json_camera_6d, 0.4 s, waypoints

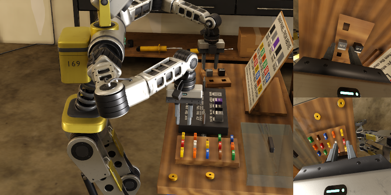R 119 74 1530, 1 89 45, -99 -4 10, 26. L 282 -140 2127, 0 89 46, 100 -3 7, 43. Base. Camera 913, 0 -89 -46
{"right": {"position": [0.119, 0.074, 1.530], "rotation": [-0.108, 0.452, -0.886, -0.994, -0.042, 0.099], "gripper": 0.026}, "left": {"position": [0.282, -0.140, 2.127], "rotation": [-0.076, -0.456, 0.887, 0.997, -0.032, 0.069], "gripper": 0.043}, "base": [0.000, 0.000, 0.000]}

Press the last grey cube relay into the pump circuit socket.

{"right": {"position": [0.118, 0.074, 1.530], "rotation": [-0.108, 0.452, -0.886, -0.994, -0.042, 0.100], "gripper": 0.026}, "left": {"position": [0.282, -0.117, 2.137], "rotation": [-0.076, -0.456, 0.887, 0.997, -0.032, 0.069], "gripper": 0.043}, "base": [0.000, 0.000, 0.000]}
